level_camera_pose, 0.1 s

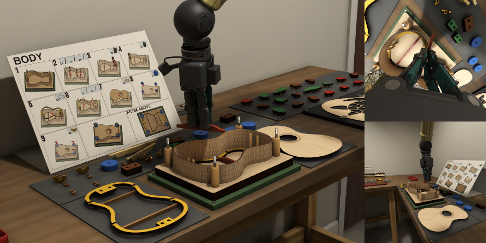R 24 427 1235, 2 99 10, 37 -10 92, 6. Base. Camera 1437, -1 33 94, 100 4 0
R506607559502599510537490592006 B500500500

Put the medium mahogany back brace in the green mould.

R520608562507599510559488580000
